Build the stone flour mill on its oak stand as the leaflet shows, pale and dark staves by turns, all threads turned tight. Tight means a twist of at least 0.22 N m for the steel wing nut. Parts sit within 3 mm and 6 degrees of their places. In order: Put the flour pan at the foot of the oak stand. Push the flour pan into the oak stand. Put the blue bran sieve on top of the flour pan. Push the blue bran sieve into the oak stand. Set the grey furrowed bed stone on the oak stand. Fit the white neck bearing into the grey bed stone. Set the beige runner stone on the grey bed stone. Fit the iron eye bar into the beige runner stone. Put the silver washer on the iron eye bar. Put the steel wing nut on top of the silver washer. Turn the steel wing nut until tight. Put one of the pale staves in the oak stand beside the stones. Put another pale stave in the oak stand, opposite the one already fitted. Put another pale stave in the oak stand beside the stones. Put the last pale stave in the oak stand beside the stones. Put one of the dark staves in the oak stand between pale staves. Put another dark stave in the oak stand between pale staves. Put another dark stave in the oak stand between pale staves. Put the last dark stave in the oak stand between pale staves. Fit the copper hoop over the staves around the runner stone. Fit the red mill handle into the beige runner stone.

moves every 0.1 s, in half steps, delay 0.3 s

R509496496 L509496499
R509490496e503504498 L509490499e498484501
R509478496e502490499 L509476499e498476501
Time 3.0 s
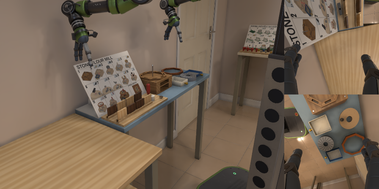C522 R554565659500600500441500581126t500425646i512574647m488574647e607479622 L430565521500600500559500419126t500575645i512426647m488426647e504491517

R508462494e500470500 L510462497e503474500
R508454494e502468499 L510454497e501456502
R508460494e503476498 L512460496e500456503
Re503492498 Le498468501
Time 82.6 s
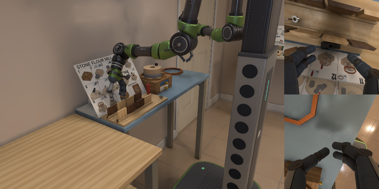C522 R579606668500600500596500474015t500482644i512515645m488515645e629547584 L464618535500600500449500414068t500543645i512458647m488458646e547545508

L502558499500500500500
L502550499t500496500i500504500m500504500
L502534499t500488500i500512500m500511500
L502516499500500500500t500496500i500503500m500503500
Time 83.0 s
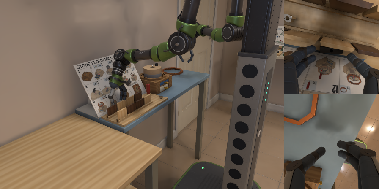C522 R578606668500600500596500474025t500478646i512520647m488521647e629547584 L465628536500600500450500414068t500543645i512458647m488458646e544545509

Lt500498500i500502500m500502500
Lt500495499i500504499m500504500
L502500499t500488498i500510498m500509499
Lt500482496i500514497m500514498
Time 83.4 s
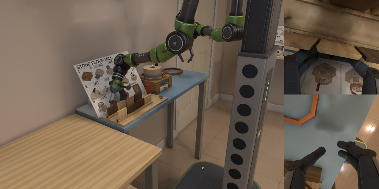C522 R579606668500600501596500474025t500478646i512520647m488521647e629546584 L465632536501600500449500414058t500538646i512463647m488463646e543544510

Li500513498
L502494499i500514498m500514498
L502470499t500483497
L504442502500502500500
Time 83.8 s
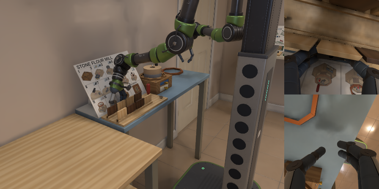C522 R578606668500600500596500474025t500478646i512520647m488521647e629547584 L465633536501600500449500414053t500535645i512465646m488464647e542544510

L513412522500512500500
L528398546500526500500
L547396577500544500500
L561402599500556500500
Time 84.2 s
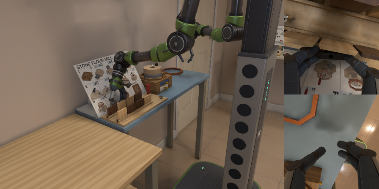C522 R578606668500600500596500474025t500478646i512520647m488521647e629547584 L465625537500600500448500414053t500535645i512465647m488464647e545545509

L571410614500564500500
L574416622500568500500
L576426625500570500500
L578436631502574499500
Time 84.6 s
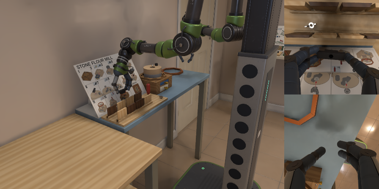C522 R579606668500600500596500474025t500478646i512520647m488521647e629547584 L473609551500600500427500432053t500535645i512465647m488464647e552546507

L581448634502576499500
L583458637502578499500
L584466639502578499500
L584472639502578499500
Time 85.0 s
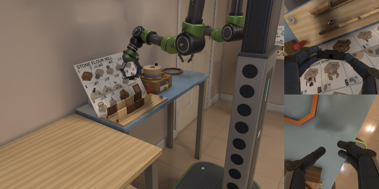C522 R579606668500600500596500474025t500478646i512520647m488521647e629547584 L486598572500600499406500467053t500535645i512465647m488464647e554546509

L585474641502578499500
L585474641502578499500
L584474639502578499500
L579478632502574499500
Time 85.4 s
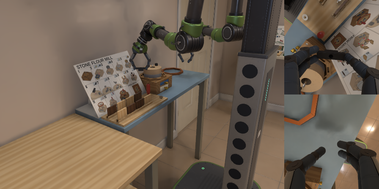C522 R579606668500600500596500474025t500478646i512520647m488521647e629547584 L499593595500600499401500510053t500535645i512465647m488464647e553545515

L564494607502560499500
L546512575502544499500
L525516539
hold
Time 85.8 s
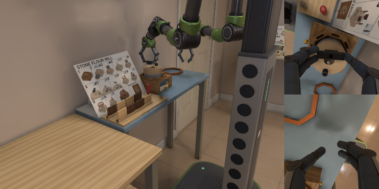C522 R579606668500600500596500474025t500478646i512520647m488521647e629547584 L512590617499600499413500550053t500535645i512465647m488464647e553542526

L504504502
hold
L500500497
hold
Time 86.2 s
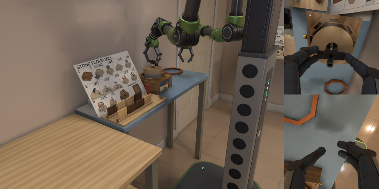C522 R579606668500600500596500474025t500478646i512520647m488521647e629547584 L515592622500600499419500558053t500535645i512465647m488464647e553541529

L499500498500502497500
L496506498499504496500
L496510498
L496514498
L499512498
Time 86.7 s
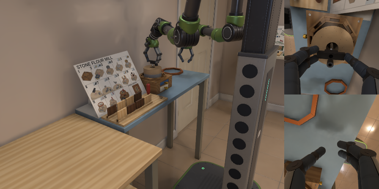C522 R579606668500600500596500474025t500478646i512520647m488521647e629547584 L515593622501600499419501559053t500535645i512465647m488464647e552541529

L500506497
hold
hold
hold
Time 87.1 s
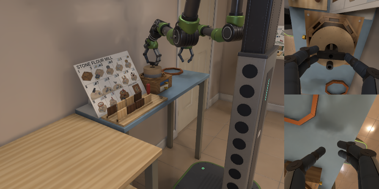C522 R579606668500600500596500474025t500478646i512520647m488521647e629547584 L515595622502600499420502560053t500535645i512465647m488464647e552541529

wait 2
L499510498500502500500
L499522498t500484497m500515497
L499528498
L500526497
L500526497
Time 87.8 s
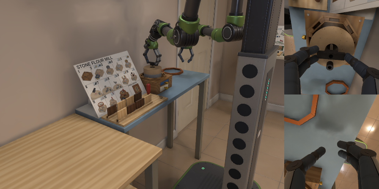C522 R579606668500600500596500474025t500478646i512520647m488521647e629547584 L515596622502600499420502560053t500535645i512465647m488464647e552541529

Lt500488498i500510499m500512498
L500506500t500496499i500499500m500504499
Lt500501500i500492501m500501500
Lt500503500i500491501m500500501
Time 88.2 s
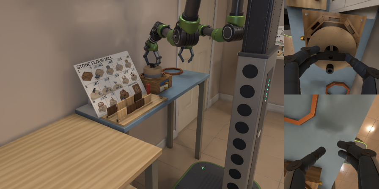C522 R579606668500600500596500473025t500478646i512520647m488521647e629547584 L515600622502600499420502561050t500534645i512471646m488463646e552541530

Lt500504500i500492500m500499500
Lt500505500i500493500m500497500
L500498497t500506500
Lm500499500
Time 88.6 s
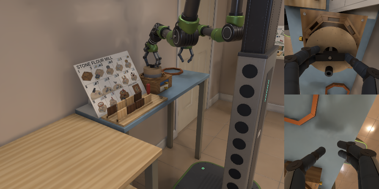C522 R579606668500600500596500474025t500478646i512520647m488521647e629547584 L515600623502600499420502561056t500536645i512465647m488461647e552541529

hold
Lt500501501
hold
hold
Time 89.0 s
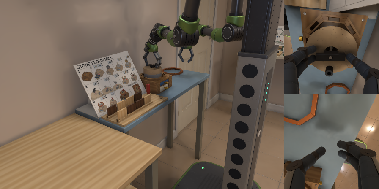C522 R579606668500600500596500474025t500478646i512520647m488521647e629547584 L515600623502600499420502561066t500542645i512459647m488459646e552541529

hold
L500472500500498500500t500499500
L502448506500492500500
L512442534501466502500
L521460561501440502500
L529484582502422503500
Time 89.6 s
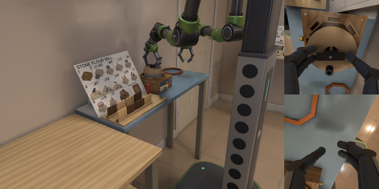C522 R579606668500600500596500474025t500478646i512520647m488521647e629547584 L515597623502600499420502560066t500542646i512459647m488459646e552541530

L529502585502420503500
L522528563501442504500
L513548532501466502500
L505562507
